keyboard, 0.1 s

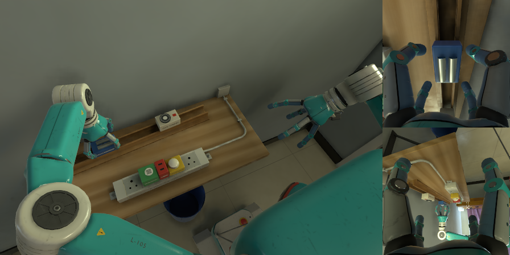R 295 564 359, -61 79 -6, -49 -43 -76, 126, tips 0 -73 123, 72 0 123, 0 72 123, -72 0 123. L -264 639 336, 1 100 -1, -95 1 32, 81, tips 0 47 123, 48 0 123, 0 -47 123, -48 0 123. Base. Camera 1551, 2 85 52, 100 -2 0

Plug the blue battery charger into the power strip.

L> f7
